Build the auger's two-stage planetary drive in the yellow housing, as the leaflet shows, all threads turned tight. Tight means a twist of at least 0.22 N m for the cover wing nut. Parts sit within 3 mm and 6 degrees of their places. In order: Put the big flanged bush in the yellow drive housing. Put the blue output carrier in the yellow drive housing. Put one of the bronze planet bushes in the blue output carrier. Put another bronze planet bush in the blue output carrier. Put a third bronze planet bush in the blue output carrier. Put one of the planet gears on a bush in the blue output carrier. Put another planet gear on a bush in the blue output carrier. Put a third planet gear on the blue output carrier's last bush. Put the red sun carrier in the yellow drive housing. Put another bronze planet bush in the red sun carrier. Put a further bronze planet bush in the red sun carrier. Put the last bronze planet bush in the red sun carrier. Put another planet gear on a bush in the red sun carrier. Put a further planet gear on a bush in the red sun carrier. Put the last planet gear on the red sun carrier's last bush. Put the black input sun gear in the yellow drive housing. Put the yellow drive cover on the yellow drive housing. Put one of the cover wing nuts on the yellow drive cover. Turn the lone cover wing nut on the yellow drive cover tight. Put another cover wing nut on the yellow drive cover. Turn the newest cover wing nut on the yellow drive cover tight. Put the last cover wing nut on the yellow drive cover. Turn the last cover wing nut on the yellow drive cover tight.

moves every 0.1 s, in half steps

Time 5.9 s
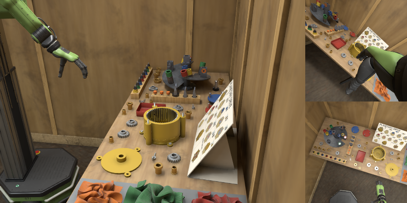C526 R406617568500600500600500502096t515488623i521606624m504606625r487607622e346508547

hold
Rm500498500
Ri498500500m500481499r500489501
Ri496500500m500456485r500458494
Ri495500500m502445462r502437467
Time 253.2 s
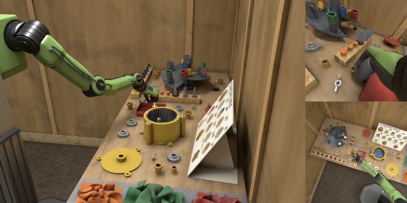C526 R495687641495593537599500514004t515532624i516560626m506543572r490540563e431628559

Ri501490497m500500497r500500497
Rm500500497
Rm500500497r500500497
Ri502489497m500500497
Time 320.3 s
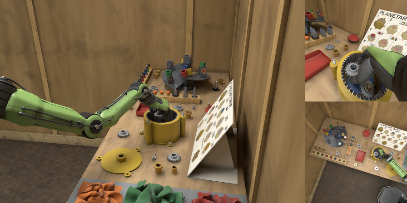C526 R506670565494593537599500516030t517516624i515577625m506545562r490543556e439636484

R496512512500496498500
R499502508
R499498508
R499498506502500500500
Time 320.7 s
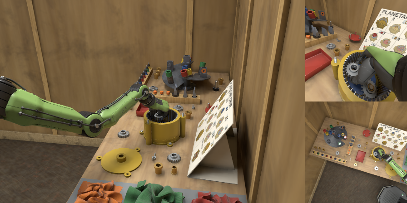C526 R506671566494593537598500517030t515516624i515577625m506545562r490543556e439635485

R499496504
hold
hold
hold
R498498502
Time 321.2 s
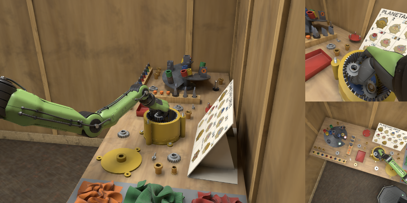C526 R506671566494593537599500517030t514516624i515577625m506545562r490543556e439635485

R494498501
hold
R494496503
R498496500
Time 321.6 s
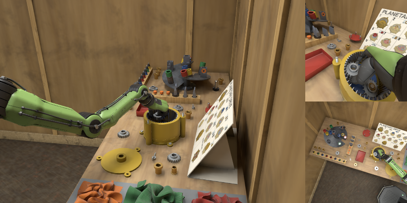C526 R505671566494593537598500517030t516516624i515577625m506545562r490543556e439636485

R502496500
R506498501
R506498503
R504498501500500500500
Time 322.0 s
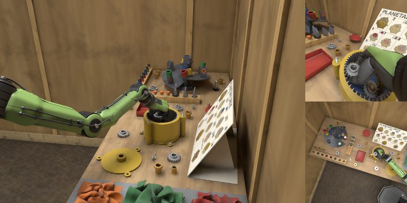C526 R505671566493593537598500517030t515516624i516577625m506545562r490543556e439635485

R502496500
hold
hold
hold
R502500500
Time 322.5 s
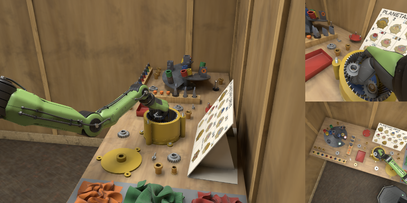C526 R506671566493593537598500517030t515516624i516577625m506545562r490543556e439635485

R500502500
R500504500
R502506498
R504506499
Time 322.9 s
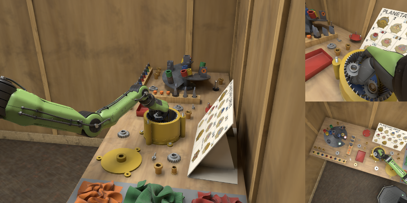C526 R505672566493593537598500518030t515516624i516577625m506545562r490543556e439635485

R504506499t506526494i502476495
R504506499
R504508499
R502510498
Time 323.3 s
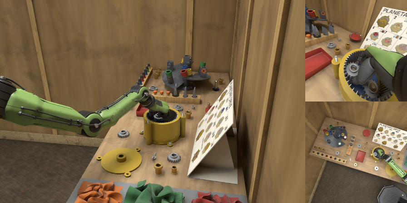C526 R506673566493593537598500518031t515515624i516576625m506545562r490543556e439635486

R502510498500500500500
R502510498
R502510496
R502510496
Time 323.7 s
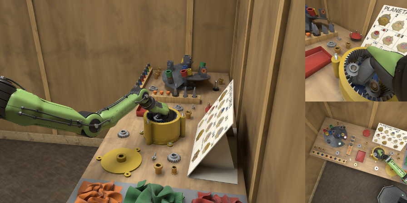C526 R506676566493593537598500518031t516515624i515576625m506545562r490543556e438635485

R502512498500500500500
R502510498
R502510498
R500508498500500500500
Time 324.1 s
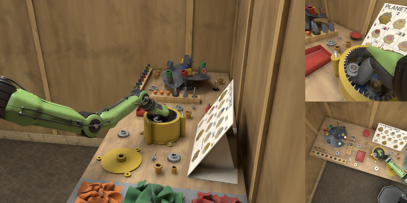C526 R505678566493593537598500518031t517515624i515576625m506545562r490543556e438636485

hold
R502500498
hold
hold
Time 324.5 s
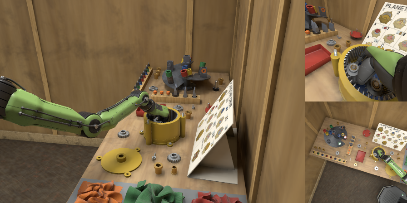C526 R506679566493593537598500518031t517515624i515576625m506545562r490543556e438636485

hold
Rt502514498i501488498
Rt501500500i500500501
Rt500499500i500501500
Rt500498500i500503500
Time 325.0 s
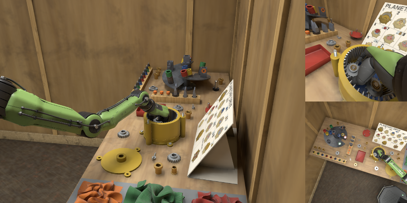C526 R506678566493593537598500518035t516512624i515578626m506545562r490543556e438636485

Rt500497500i500503500
Ri500503500
Rt501498500
Rt501499500
R498492500t500501500m500499504r500498504
R498474500t499502500m500498507r500497506
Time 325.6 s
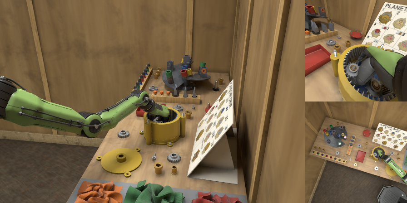C526 R506678566493593537598500518039t517509624i515582626m506545563r490543556e438636485

R498448498500502500500t498502500m500498508r500497507
R501424492500504500500m500500506r500499506
R506408483498506500500t499501500m500501505r500500504
R510404473494504497500
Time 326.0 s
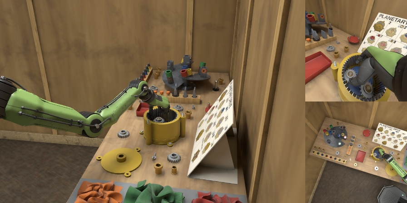C526 R506663564495593536599500515037t515511624i515582626m506543572r490540565e440635484

R515412460489498495500m500500502r500500501
R519428444479492489500r500500501
R521454432473486487500
R521484430470484486500
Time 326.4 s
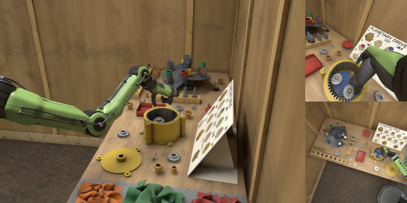C526 R510648553501597524598494520036t515511624i515582626m506544574r490540566e445632481

R519514432470482486500
R517536434469482488500
R517550434471482488500
R516550436471482488500
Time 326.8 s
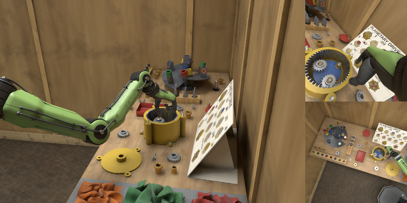C526 R515654538508600503594491534036t515512624i515582626m506544574r490540566e447636472

R514550435471482488500
R512546435469482490500
R510542437469480490500
R510538437471480490500
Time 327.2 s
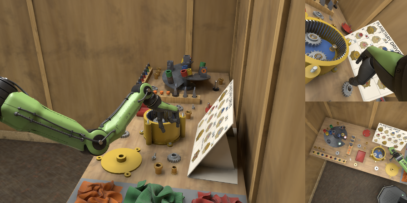C526 R518664523518597483587493549036t515512624i515582626m506544574r490540566e447641462

R510534439473482490500
R509530445473484492500
R506522454476486495500
R504516468482490496500
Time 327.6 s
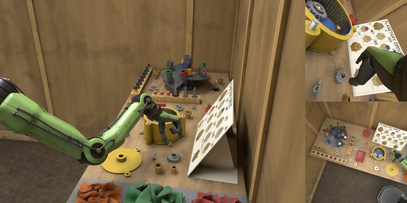C526 R520670511526591468580498560036t515512624i515582626m506544574r490540566e447644453

R503508480490494497500
R501502492
hold
R498500502500500500500
hold
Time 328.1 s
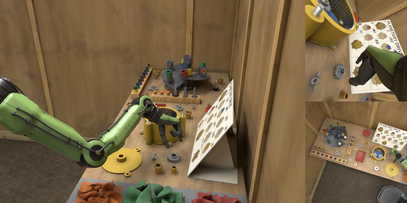C526 R520672508528589465578500563036t515512624i515582626m506544574r490540566e447644451

R500500500
hold
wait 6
R500512500498494498500t500493500i500507500
R498526500497488496500
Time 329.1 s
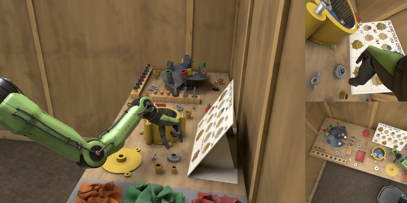C526 R521673508530589465576500565041t515508624i515586626m506544574r490540566e447644451

R496542499495482495500
R496548499493478493500
R496550501493478493500
R496544501495482495500
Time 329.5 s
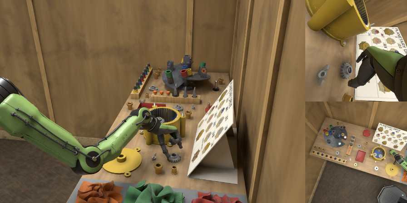C526 R520683508539585466566500575046t515505624i515589626m506544574r490540566e444648447

R496536501498488498500
R498530500
R500526500500496500500
R500524500500496500500
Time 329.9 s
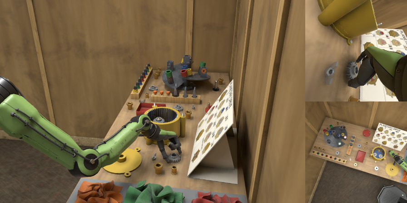C526 R520689508542585467562500578046t515505624i515589626m506544574r490540566e442650446

R498516500
hold
hold
hold
R500480500500502500500
